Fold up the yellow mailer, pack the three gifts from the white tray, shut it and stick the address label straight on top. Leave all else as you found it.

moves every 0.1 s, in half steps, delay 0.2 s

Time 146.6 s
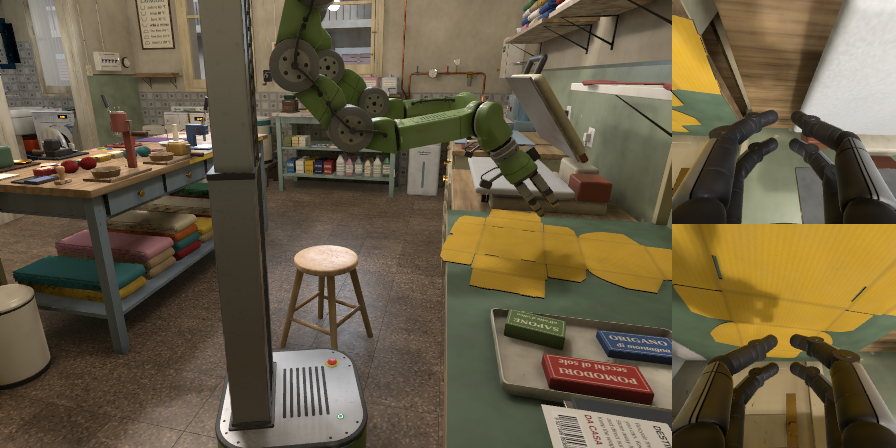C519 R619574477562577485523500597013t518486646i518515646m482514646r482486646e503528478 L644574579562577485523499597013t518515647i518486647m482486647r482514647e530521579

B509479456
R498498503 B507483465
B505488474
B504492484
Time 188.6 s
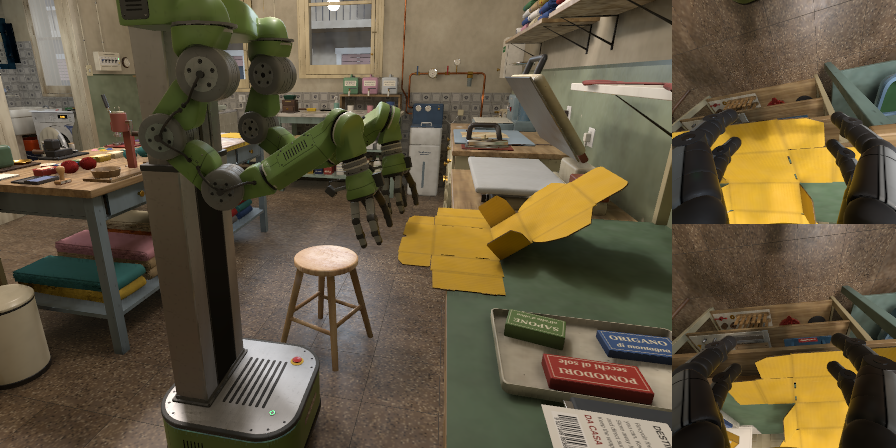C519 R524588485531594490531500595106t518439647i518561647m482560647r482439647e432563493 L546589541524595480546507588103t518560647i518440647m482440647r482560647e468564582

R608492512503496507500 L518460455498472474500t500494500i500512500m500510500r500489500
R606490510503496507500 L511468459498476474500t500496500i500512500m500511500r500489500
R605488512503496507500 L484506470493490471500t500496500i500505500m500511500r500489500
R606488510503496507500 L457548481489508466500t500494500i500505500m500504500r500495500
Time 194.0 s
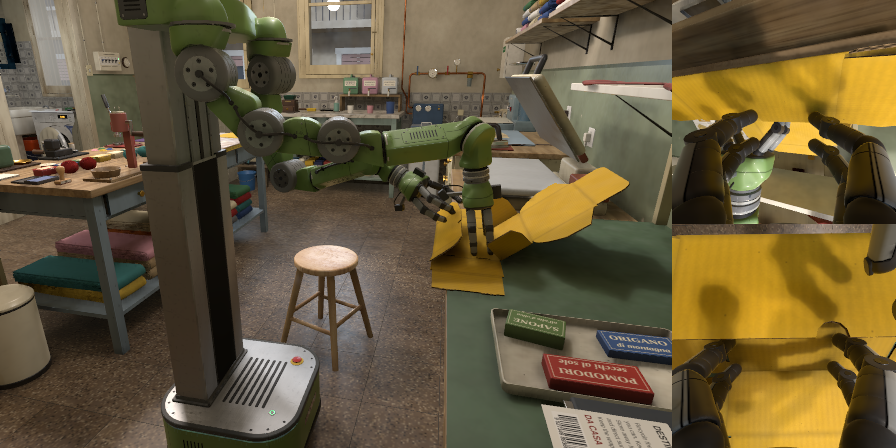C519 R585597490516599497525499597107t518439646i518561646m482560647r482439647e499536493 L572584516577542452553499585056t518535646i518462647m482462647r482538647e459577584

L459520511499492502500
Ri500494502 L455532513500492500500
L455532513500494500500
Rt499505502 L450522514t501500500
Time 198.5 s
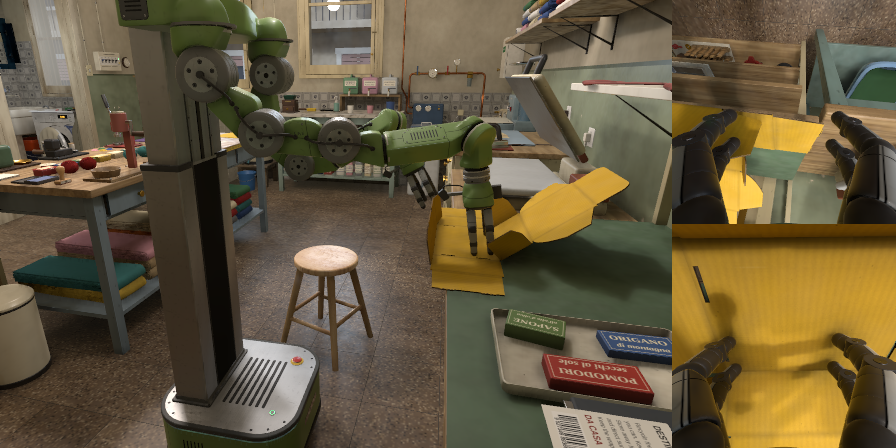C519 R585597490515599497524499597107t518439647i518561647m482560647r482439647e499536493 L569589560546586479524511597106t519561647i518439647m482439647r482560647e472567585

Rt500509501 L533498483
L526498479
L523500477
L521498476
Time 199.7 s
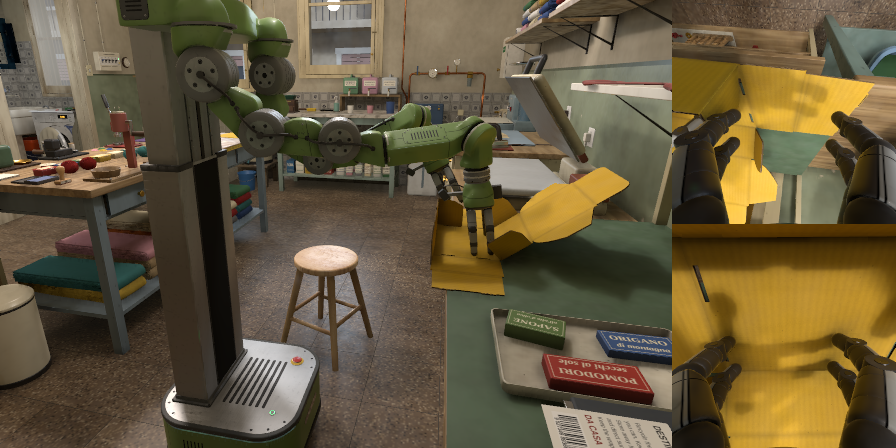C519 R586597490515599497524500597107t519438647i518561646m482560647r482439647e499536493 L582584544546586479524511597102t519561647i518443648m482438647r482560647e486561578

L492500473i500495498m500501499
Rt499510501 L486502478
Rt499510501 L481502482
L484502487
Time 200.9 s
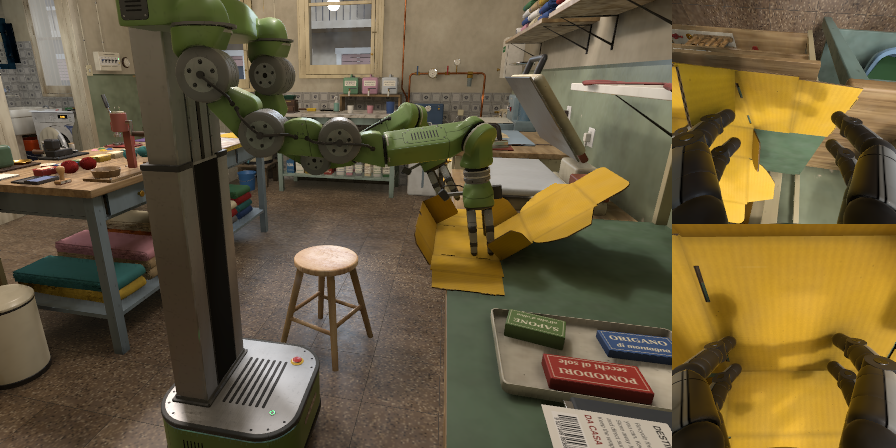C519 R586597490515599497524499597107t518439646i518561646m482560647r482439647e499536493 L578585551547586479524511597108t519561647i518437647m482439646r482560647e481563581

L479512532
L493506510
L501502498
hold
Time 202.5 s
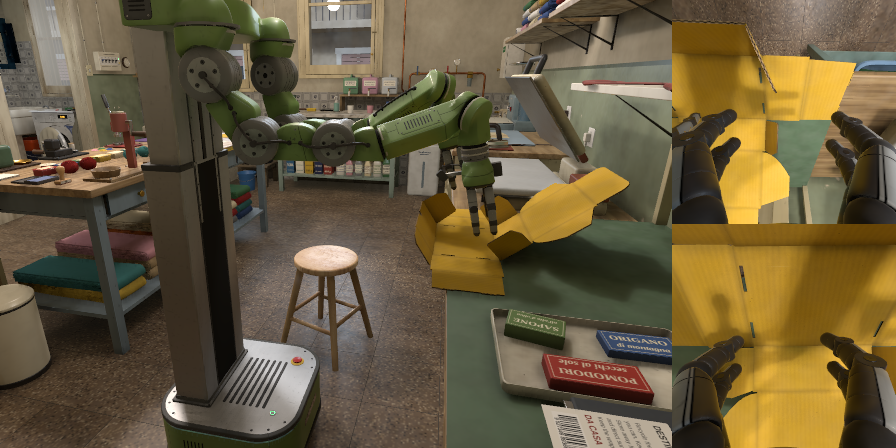C519 R583577484522597495524500597096t518443648i518554648m482560647r482439647e494535491 L585569535528596493525500597106t519561647i518439646m482439646r482560647e503541567

R430480458499500494500i500503499 L539506420500500507500
R413500454499500494500 L516534429
R408500453497502493500 L492564440
R408498458497502493500 L479580448
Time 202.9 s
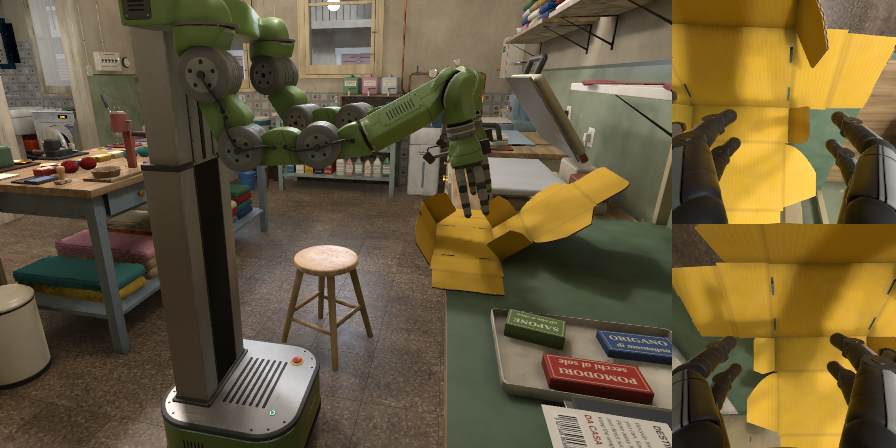C519 R571569476528596494524499597105t518440646i518560647m482560647r482439647e483540488 L592571519522597494525500597106t519561647i518439646m482439646r482560647e512530557

R411498457499500494500 L480582451
R412500456498500496500 L481584449
R413502457498500496500e432536491 L485580454e494516487
R412502456499500494500 L490562472
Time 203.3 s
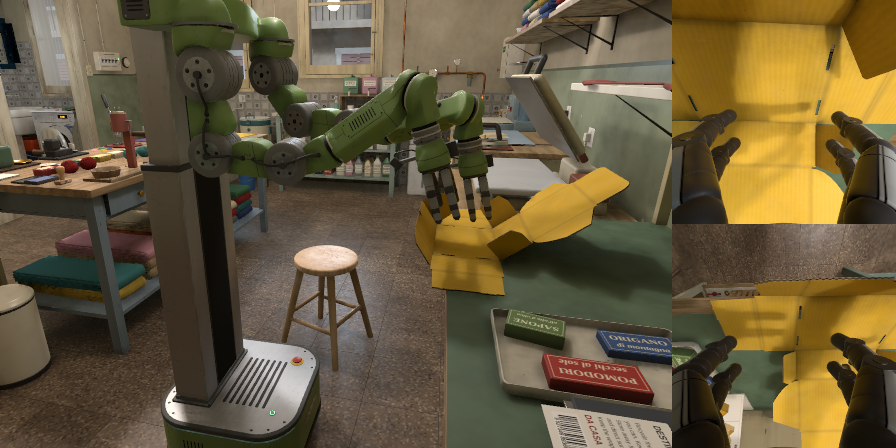C519 R553569467533594492525500597105t518440646i518560647m482560647r482439647e466548485 L588587508523597494525500597106t519561647i518439646m482439646r482560647e509536552

R414508460499500494500 L496540492
R422526470501500491500 L497526501
R428548481503500488500 L498524503
R432558486506502484500 L498526503
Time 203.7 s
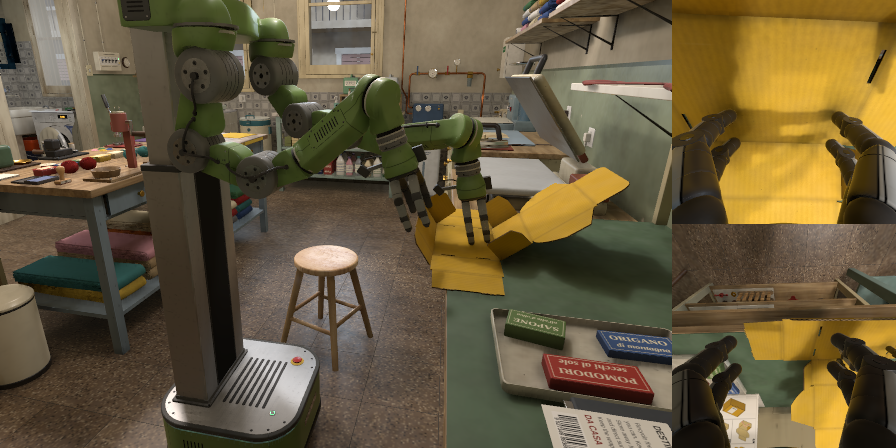C519 R537571459539592492525498597105t518440646i518560647m482560647r482439647e451556485 L587596504523597494525500597106t519561647i518439646m482439646r482560647e508538550

R443560488504502486500 L498532503
R474562492505500489500 L499534504t500499500
R507566497504500493500e480518508 Li500499501e499522502
R524566497503500495500 L498534506
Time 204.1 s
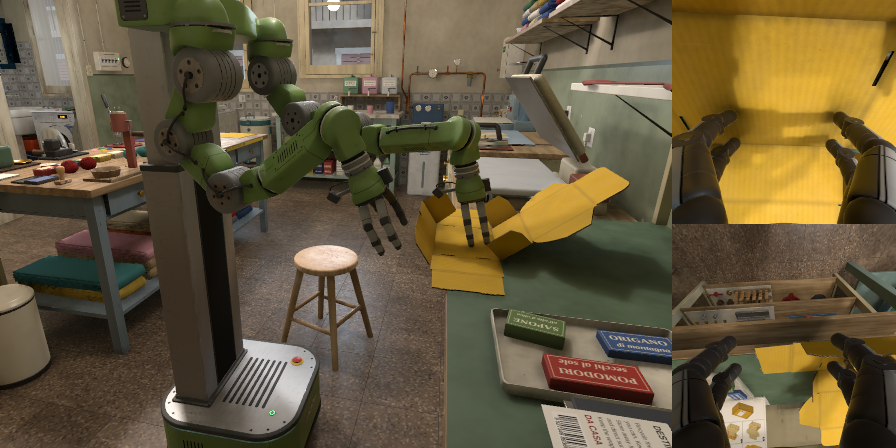C519 R526582457547588494525493597105t518440646i518560647m482560647r482439647e438564489 L587596503524597494524500597106t518562647i518440646m482439646r482560647e509537550

R524558497503500495500 Lt500498500
R531526494
R536496493
R527488496 Lt500498501
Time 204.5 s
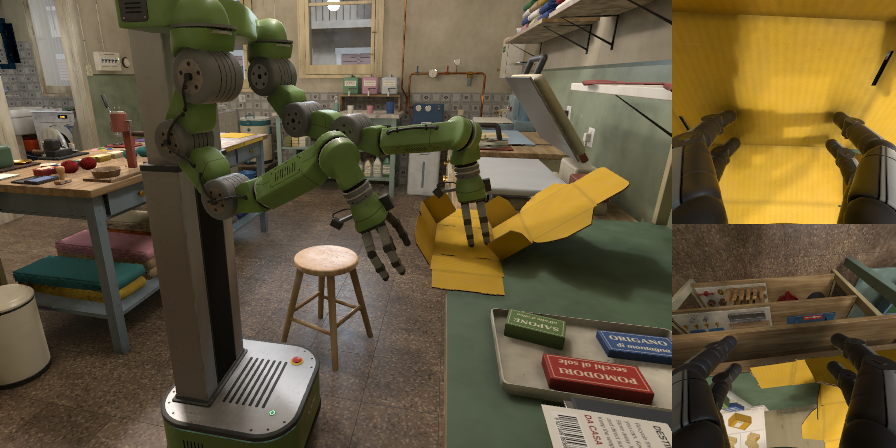C519 R530594456551586497524489596105t518440646i518560647m482560647r482439647e435568490 L587597504523597493525501597107t519561646i518439646m482439646r482560647e509538550

hold
hold
Lt499498502i500500502
R503500499
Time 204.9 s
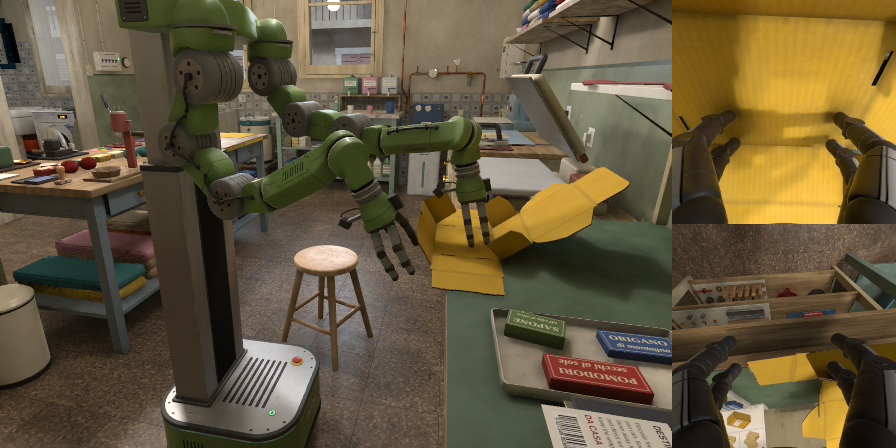C519 R533592455551586497524489596105t518440646i518560647m482560647r482439647e438568488 L587597504523597493525501597107t519561646i518439646m482439646r482560647e509538550

hold
R511498498
R521494494 Lt500497501
R529490493
R532488492 Li500499500
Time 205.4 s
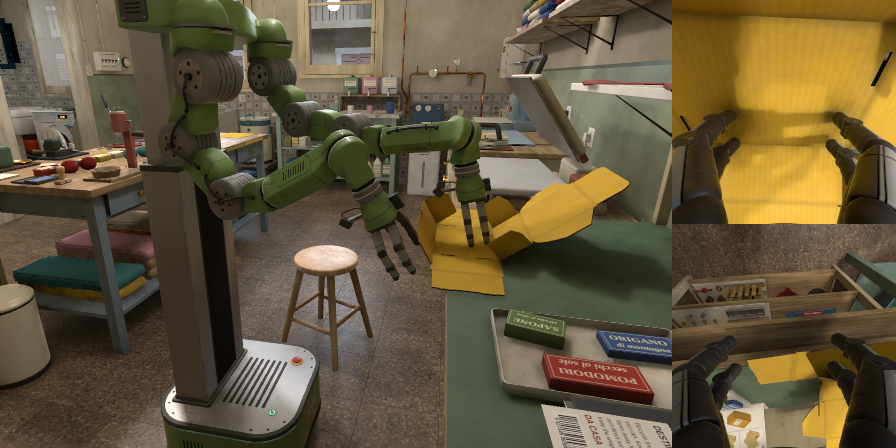C519 R535591455551586497524489596105t518440646i518560647m482560647r482439647e440567488 L587596504523597493524501597106t518561647i518439647m482439646r482560647e509538550

R533490493
R537494491
R542496492
R543496493
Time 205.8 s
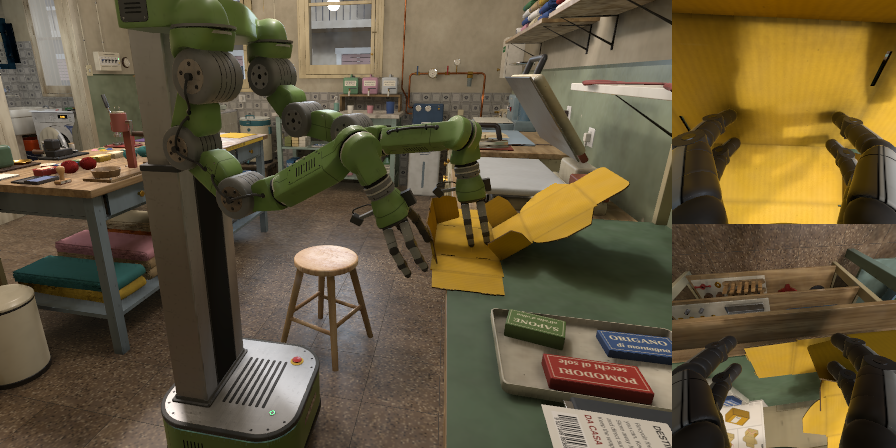C519 R540589453551586497524489597105t518440646i518560647m482561647r482439647e444566486 L587596504523597494524501597106t518561647i518439647m482439646r482560647e509538550

R538496497
R534498503500502500500
R531498508
R531498511
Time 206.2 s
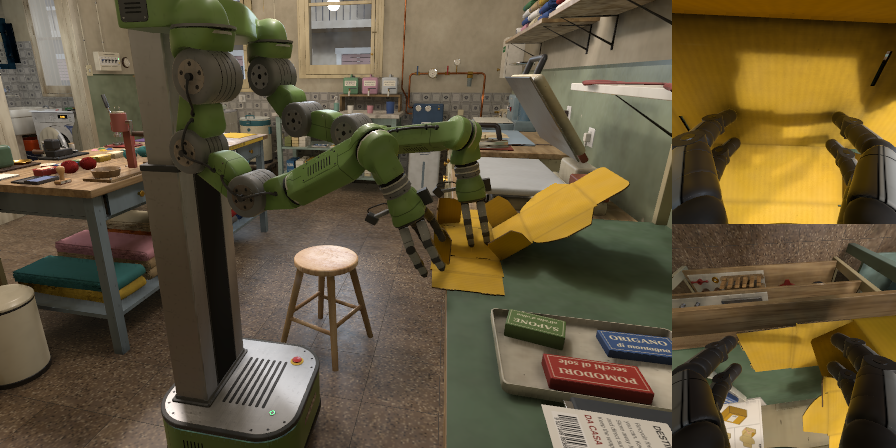C519 R549589452551586497524489596105t518440646i518560647m482560647r482439647e452564483 L587596504523597494524500597106t518561647i518439647m482439646r482560647e509538550

R532494514m500501499
R534488518
R535484523m500502499
R536484526m500503500 Lt500497500
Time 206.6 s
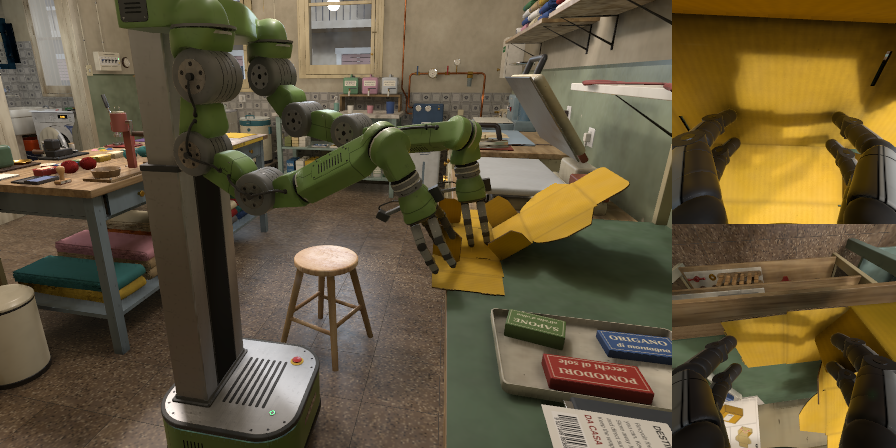C519 R555587455551586497525489596105t518440646i518560647m482559647r482439647e457562482 L587596504523597494524500597106t518561647i518439647m482439646r482560647e509538550

R530486527
R523492527m500503500
R516492530i500504499m500501500
R513494531i500505499m500499500
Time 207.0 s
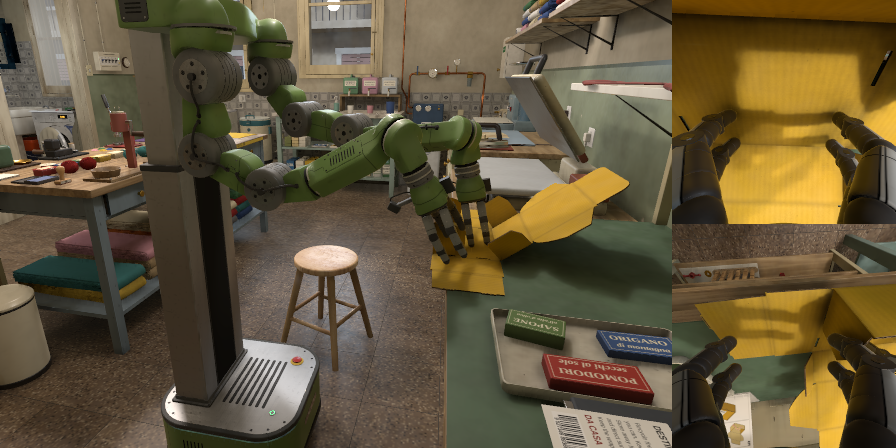C519 R560584460551586497524489596101t518440646i518557647m482562646r482439647e461560483 L587596504523597493525501597106t519561646i518439647m482439646r482560647e509538550

R509496530i500505499
R501500527i500505499
R493504524 Lt500497502
R491504525
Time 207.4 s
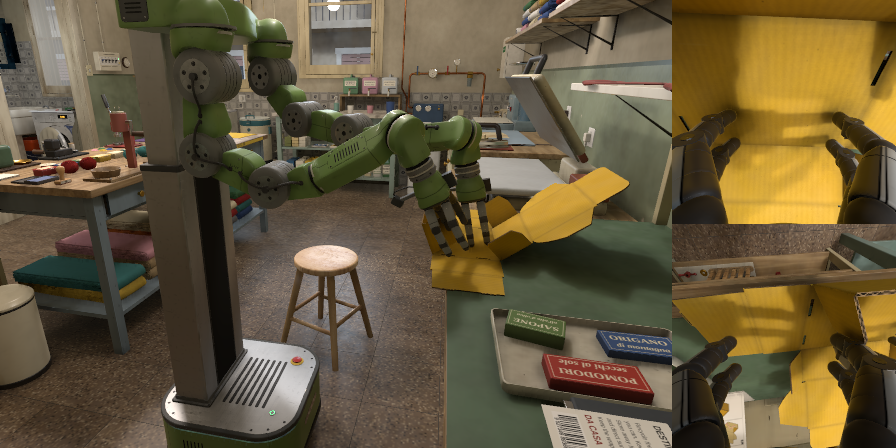C519 R562583466551586497525489596105t518440646i518561647m482561646r482439647e462560485 L587596504523597493525501597106t519561646i518439647m482439646r482560647e509538550

R493504507 Li500501500
R496502478
R497502455
R495502446i500499500
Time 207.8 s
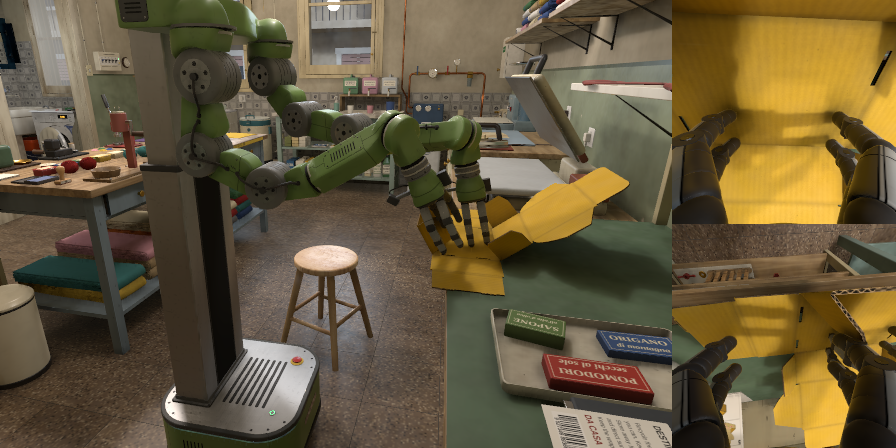C519 R560583467551586497525489596107t518440646i518563646m482561646r482439647e460560485 L587596504523597494525500597106t519561647i518439646m482439646r482560647e509538550

R482506452
R459512461
R443518467i500499500 Lt499496501
R437518468
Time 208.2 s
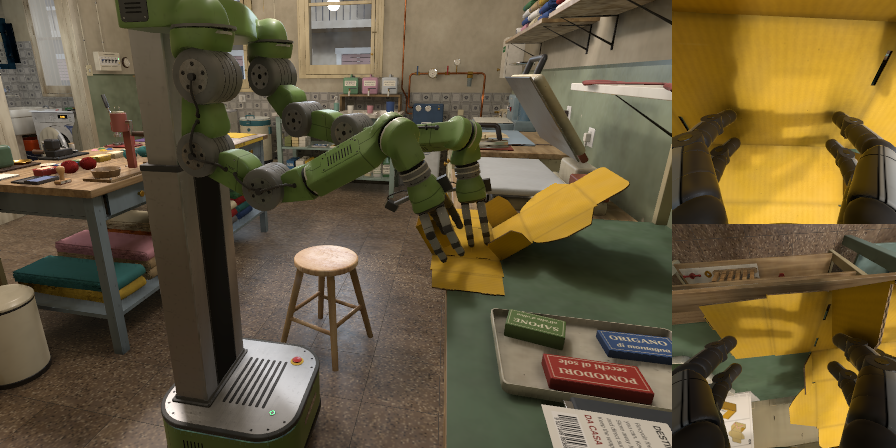C519 R557584458551586497525489596107t518440646i518562646m482561646r482439647e460560483 L587596503523597494525500597106t519561647i518439646m482439646r482560647e509538550

R453516476i500499500 Li500500502
R479508488
L498534503500502500500
hold
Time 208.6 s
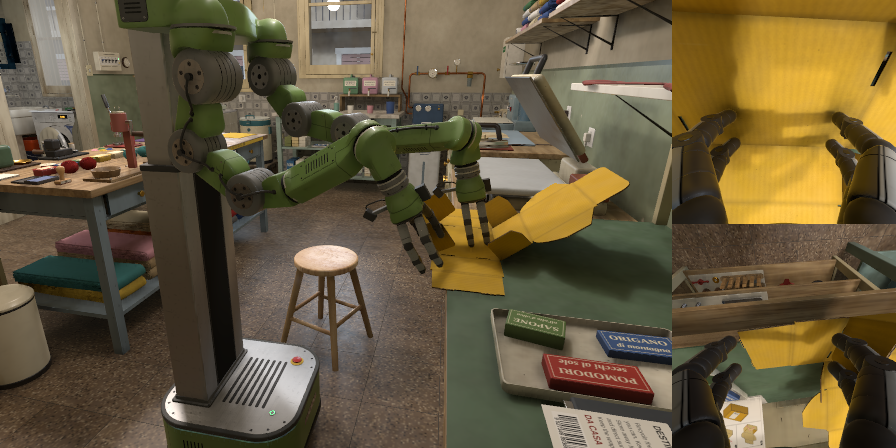C519 R546587452551586497524489596106t518440646i518561646m482561646r482439647e450564483 L587596504523597494524500597106t518561647i518439646m482439646r482560647e509538550

Li500501501
hold
R503504499
R506506499
hold
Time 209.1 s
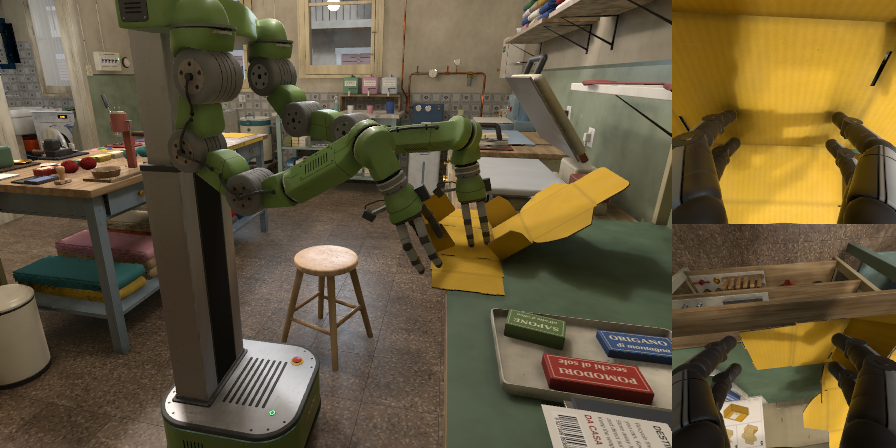C519 R546587452551586497525489596106t518440646i518561646m482561646r482439647e450564483 L587596504523597494524500597106t518561647i518439647m482439646r482560647e509538550

hold
R503502499 Lt500496500
hold
R500502500498498499500
R487510508497490493500
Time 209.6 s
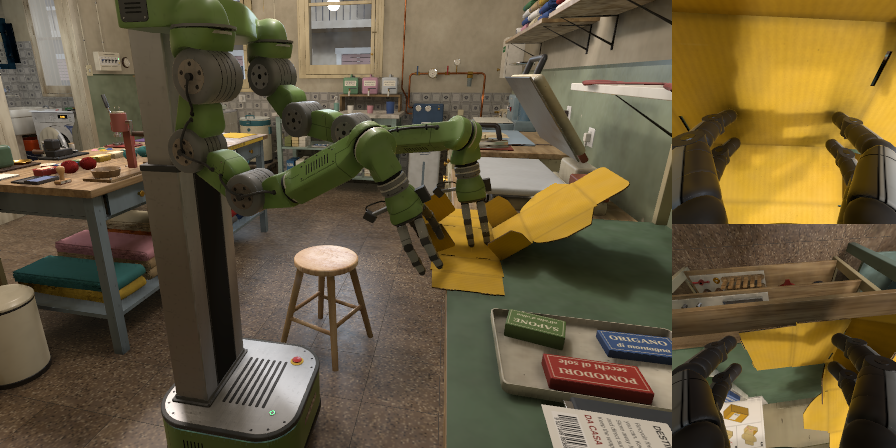C519 R546587452551586497525489596106t518440646i518561646m482561646r482439647e450564483 L587596504523597494524501597106t518561647i518439647m482439646r482560647e509538550

R470520516494482484500
R460526524493476478500
R457526524493474478500 Lt500495502
R458524523493474478500
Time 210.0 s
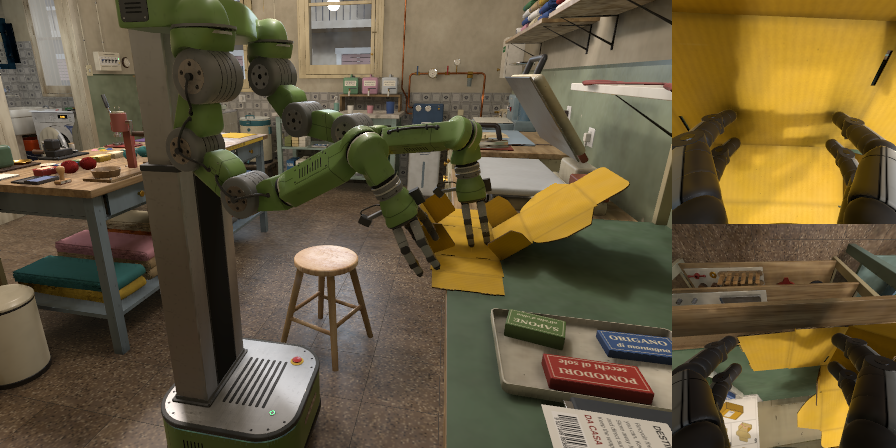C519 R543589454555583498518490598106t518440646i518561646m482561646r482439647e445566485 L587597504523597493525501597106t519561646i518439647m482439646r482560647e509538550

R460526524493474478500
R460526524493476478500
R463528523493476478500
R479532520497478476500
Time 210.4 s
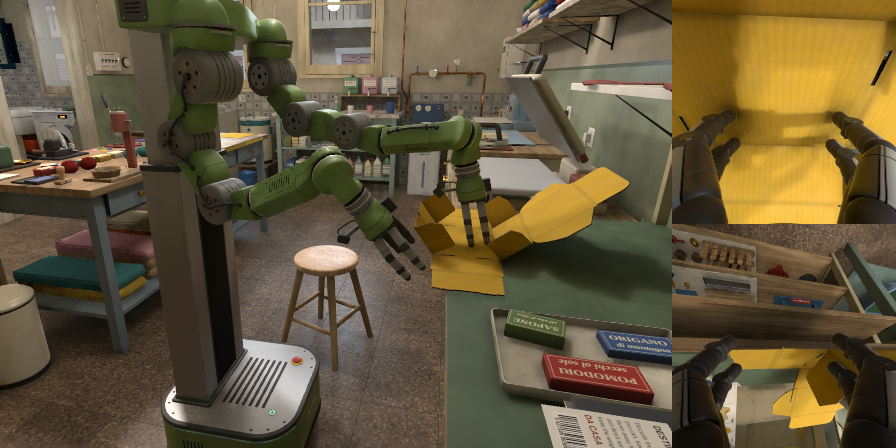C519 R535594459567574505498495600106t518440646i518561646m482561646r482439647e430572492 L587596504523597494525500597106t519561647i518439647m482439646r482560647e509538550

R500540514502484472500 Lt499495501i500502501
R514546512506486470500
R515546510507488471500
R515544510507488471500
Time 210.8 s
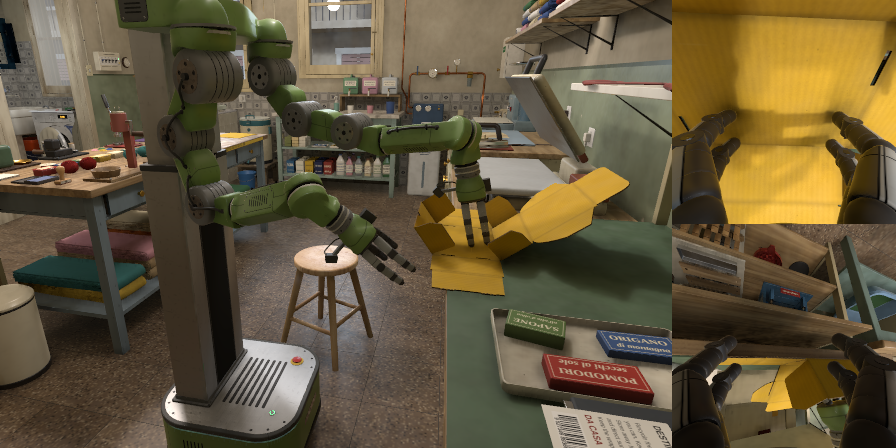C519 R530599463578561514483500599106t518440646i518561646m482561646r482439647e420575499 L587596504523597494525500597106t519561647i518439647m482439646r482560647e509538550

R515544510506488473500
R523530508503494481500
R533514505502500489500
R537504506501502496500 L498534503
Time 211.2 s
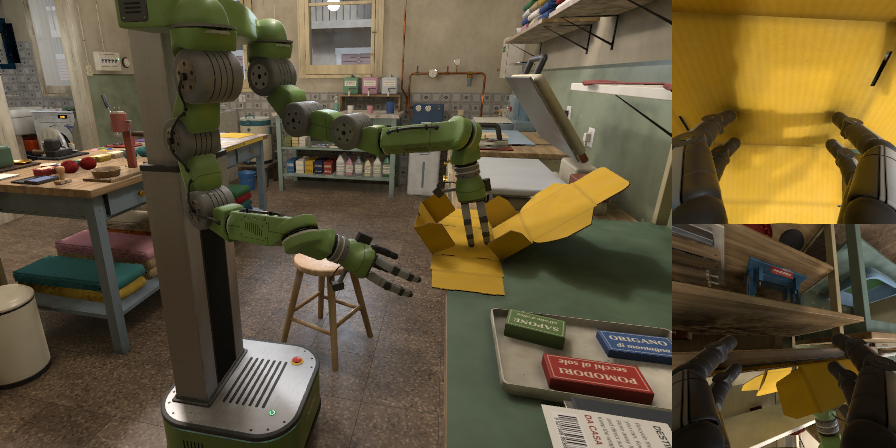C519 R534609466588542524474500596106t518440646i518561646m482561646r482439647e420579500 L587596504523597494524500597106t518561647i518439646m482439646r482560647e509538550

R537502506501502498500
R538500504499504497500
R537502503499504497500
R524502504
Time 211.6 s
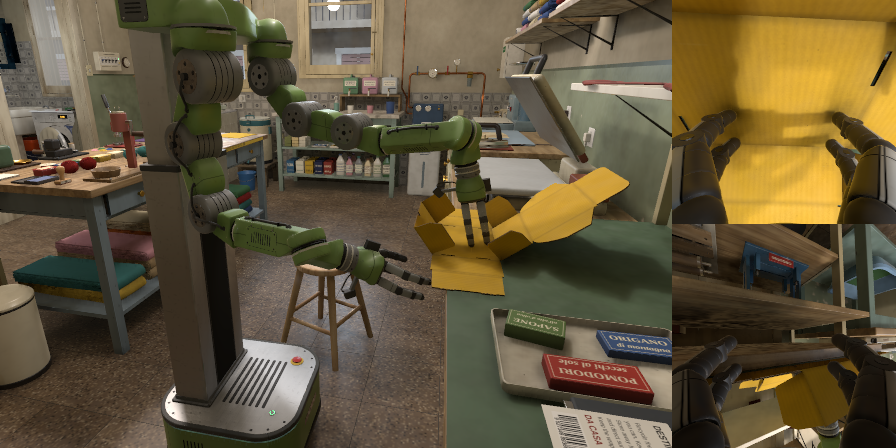C519 R541609467589538523475500597106t518440646i518561646m482561646r482439647e423580496 L587596504523597494524500597106t518561647i518439646m482439646r482560647e509538550

R511502502 Lt500495501
hold
R503502499
R503500499
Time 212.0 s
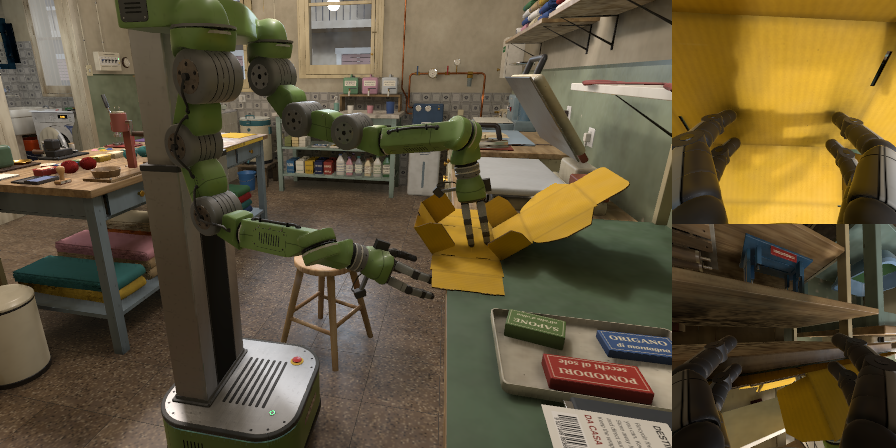C519 R545609467590537522476500597106t518440646i518561646m482561646r482439647e424580495 L587596504523597494524500597106t518561646i518439646m482439646r482560647e509538550

R502490501501498503500 Li500503502
R502480501499496504500
R502472501499496504500
R502470501499496504500
R505468503498492506500 Lt500496502i500503501
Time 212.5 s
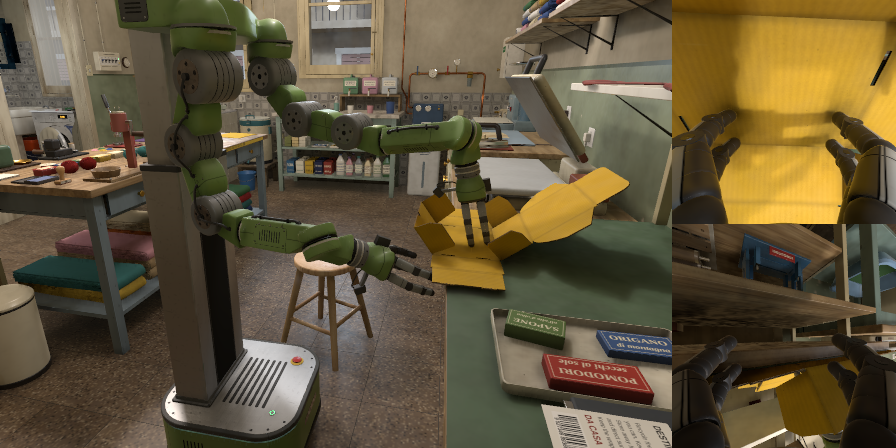C519 R544606467589539524474500597106t518440646i518561646m482561646r482439646e425579495 L587596504523597493525501597106t518561646i518439647m482439646r482560647e509538550

R508468506496488509500
R512466508496488509500
R512468511496488509500 Lt500495501i500503501
R514470514495490511500
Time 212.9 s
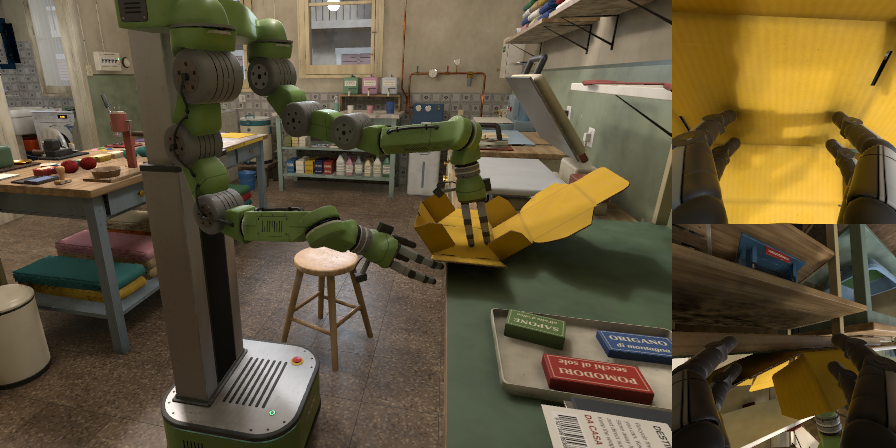C519 R545599468585544528469500595106t518440646i518561646m482561646r482439646e428578493 L587596503523597494525500597106t519561647i518440647m482439646r482560647e509538550

R516472520494492513500
R517474526494496516500
R517476526494496516500
R517478528494498513500
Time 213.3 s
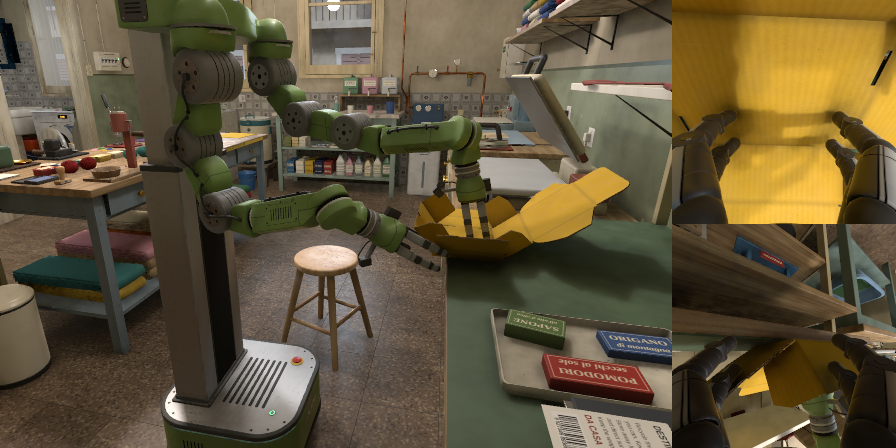C519 R547594471581551531464500593106t518440646i518561646m482561646r482439646e431577491 L587596503523597494525500597106t519561647i518439647m482439646r482560647e509538550

R518482531495502511500r500502501
R519486532496504509500
R518486534496504509500 Lt499494500
R519490537497504508500r500504501
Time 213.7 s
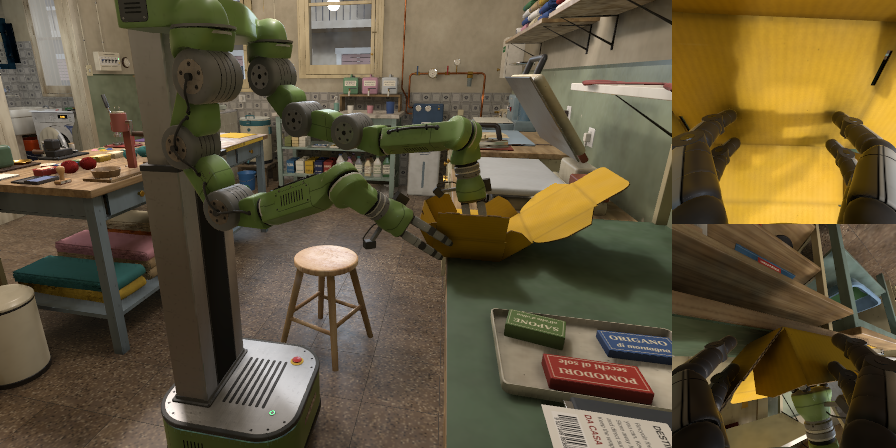C519 R550590478576559528466500594106t518440646i518561646m482561646r482437646e435574490 L587596503523597494525500597106t519561647i518439647m482439646r482560647e509538550

R518492541498504506500r500505501
R519496544498504506500
R516498537r500506501
R503504495499496504500
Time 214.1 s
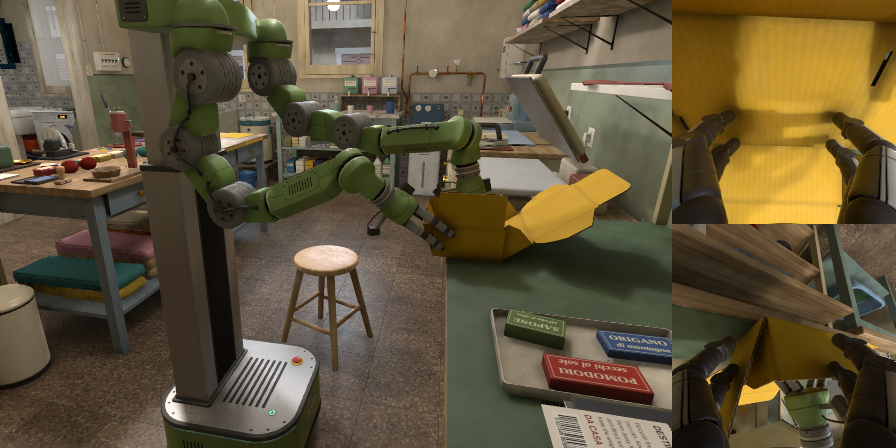C519 R553587485574563524469500595106t518440646i518561646m482561646r482437646e437573490 L587597504523597493524501597106t518561646i518439646m482439646r482560647e509538550

R487512448501490503500r500506501 Lt500494502
R478526428501488498500
R476538436502490497500r500504501
R474542445502492497500
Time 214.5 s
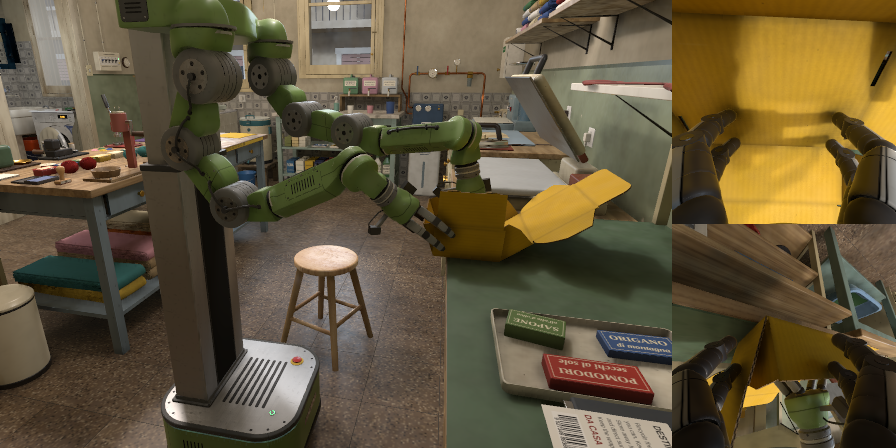C519 R551589479572564527465500594106t518440646i518561646m482561646r482441647e438573489 L587596504523597494524501597106t518561646i518439646m482439646r482560647e509538550

R476542450501492496500r500499500
R483528467r500497499
hold
R503502499 Li500504502
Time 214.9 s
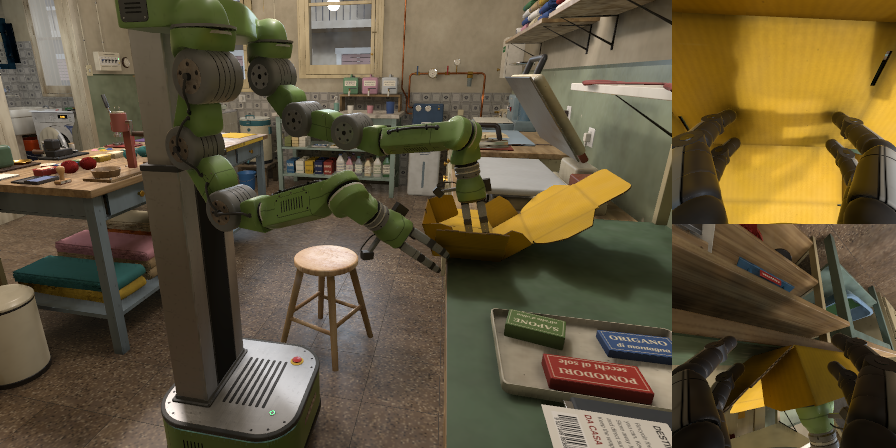C519 R546597469572561532460500591106t518440646i518561646m482561646r482442647e437575488 L587596504523597494525500597106t518561646i518439646m482439646r482560647e509538550

Rr500499500
R503502499r500499500
hold
R493502503
R472500510 Lt500495502
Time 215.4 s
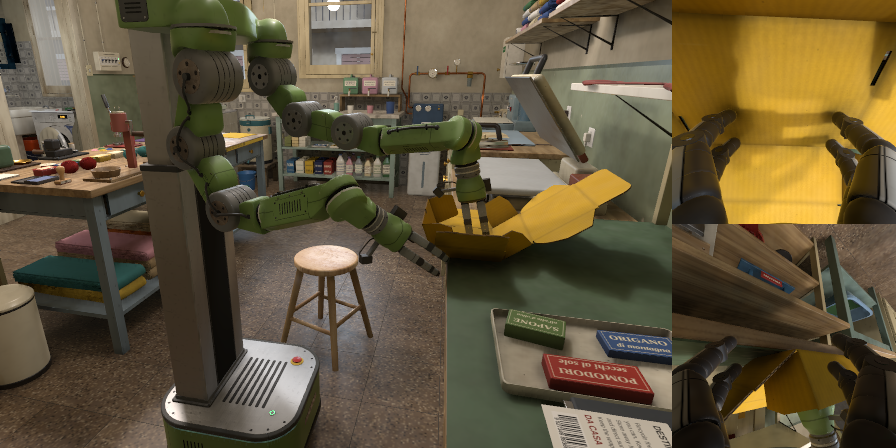C519 R546597469572561532460500592106t518440646i518561646m482561646r482439647e437575488 L587596504523597494525501597106t518561647i518439647m482439646r482560647e509538550

R456498516
R450498517
R460492521 Li500504501
R478482529
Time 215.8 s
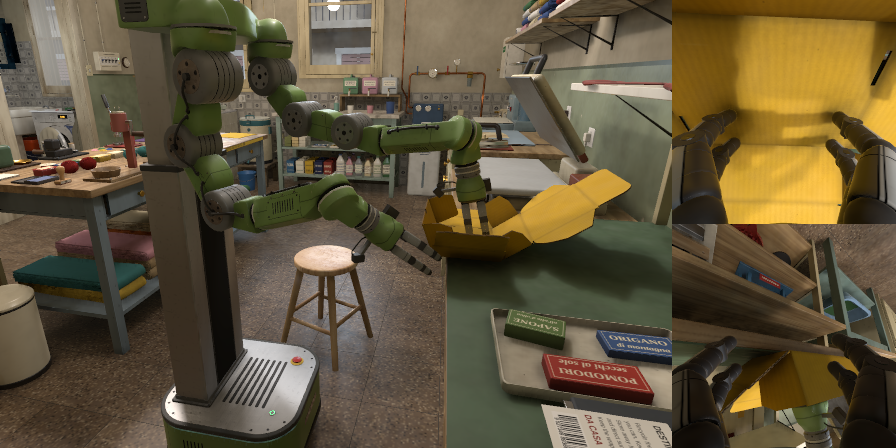C519 R539596471573561531460500592106t518440646i518561646m482561646r482439647e430575492 L587596503523597494525500597106t519561647i518439647m482439646r482560647e509538550

R500474536
R517470535 Lt499495501
R530474527
R538488508
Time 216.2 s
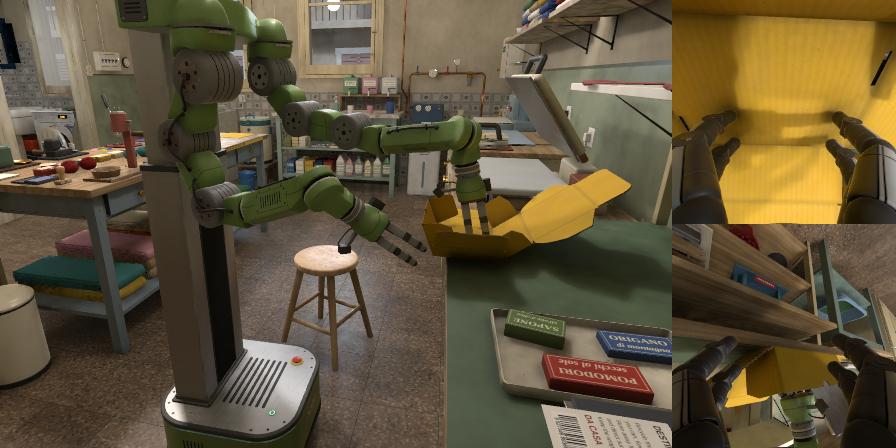C519 R535592477572561531460500592106t518440646i518561646m482561646r482439647e426574494 L587596503523597494525500597106t519561647i518439646m482439646r482560647e509538550

R540500493
R539504488 Lt500495501
R532508488 Lt500495501
R516514487 Lt500495500
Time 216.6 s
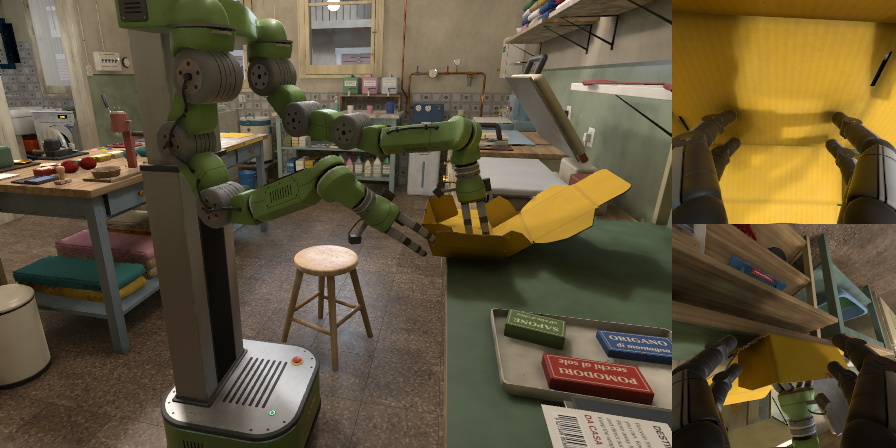C519 R542590479572561532460500592106t518440646i518561646m482561646r482439647e433574491 L587596504523597494524500597106t518561647i518439646m482439646r482560647e509538550

R503516488
hold
L498530503i500504502
L498520503
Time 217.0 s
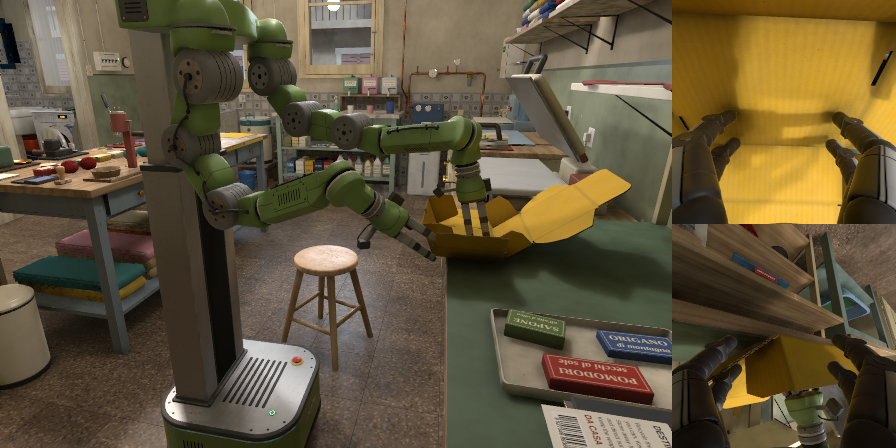C519 R545592476572561532460500592106t518440646i518561646m482561646r482439647e434574490 L587597504523597494525501597106t518561646i518439646m482439646r482560647e509538550

L498510503
L498500503
L500484507503500499500t500496501
L506460513502500504500i500505501
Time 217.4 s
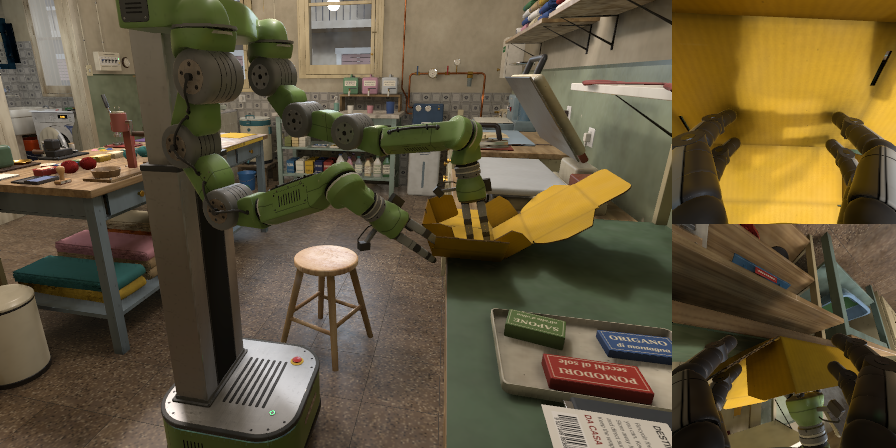C519 R545592476572562532460500592106t518440646i518561646m482561646r482439647e434574490 L588596504523597494525501597105t518560646i518439647m482439646r482560647e509538550

L509452516t500502500i500500499
L504470512501500503500t500504500i500497499
L498492506
hold
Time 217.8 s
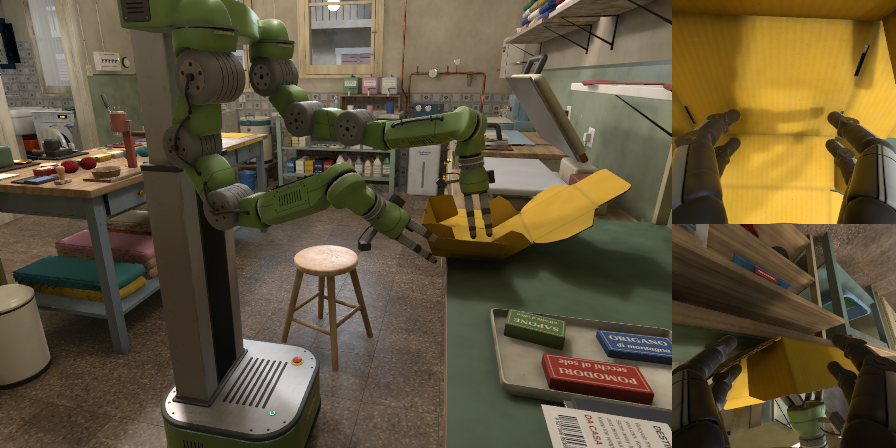C519 R545592476572561532460500592106t518440646i518561646m482561646r482439647e434574490 L589590506521598495525500597100t518558647i518442648m482439646r482560647e511534550

Lt500501499
hold
hold
R496498502 L497498505
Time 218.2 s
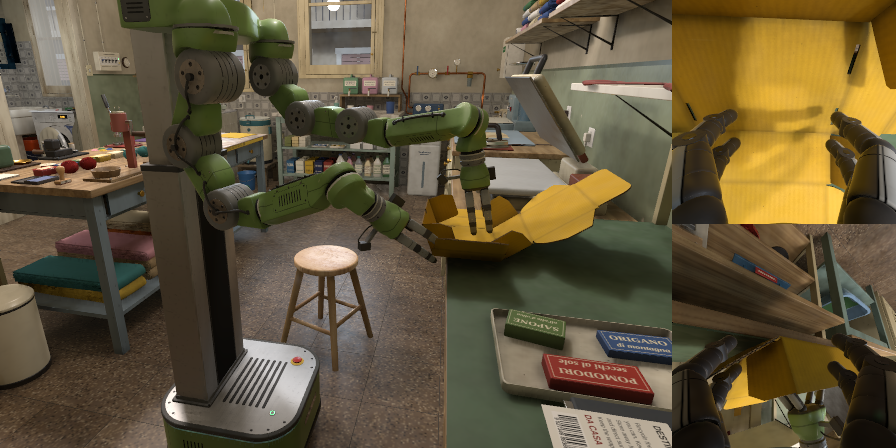C519 R545592476572561532460500592106t518440646i518561646m482561646r482439647e434574490 L589589506520598495525500597105t518561646i518440647m482439646r482560647e511533550

R495496504 L494496506
hold
hold
hold
L499472502t500498500m500503500r500499499
